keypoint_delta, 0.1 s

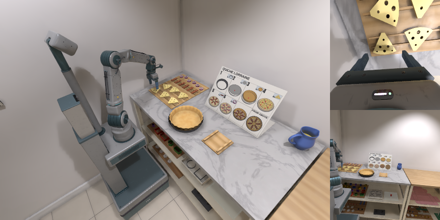R -169 747 1190, -1 100 0, 56 0 -83, 99. Base. Camera 820, -7 65 75, 99 10 0

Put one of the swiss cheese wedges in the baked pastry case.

R499501503500499500501499500 B500500500
